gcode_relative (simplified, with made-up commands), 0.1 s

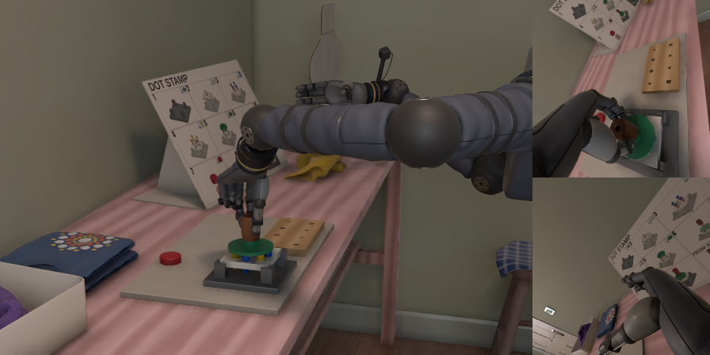R 597 -226 260, 14 99 6, 99 -14 -3, 96, tips 15 -12 123, 21 106 124, 4 106 125, -13 107 122, -28 104 102. L 523 329 113, 0 0 -100, -71 71 0, 30, tips 15 -24 125, 24 -68 126, 7 -69 125, -10 -40 66, -21 -39 59. Base. Camera -49 1543 562, 39 -88 -26, -91 -41 0

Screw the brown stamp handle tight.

T2 G91 G1 X0.0 Y0.0 Z0.0 A0.0 B0.0 C0.0 S12.8
T2 M100 (thumb) 1.0 -14.5 -4.9
T2 M100 (index) 0.1 7.4 -1.9
T2 M100 (middle) -1.0 7.0 -2.7
T2 M100 (ring) 0.1 -0.1 -2.9
T2 M100 (little) 0.5 -0.5 -1.9
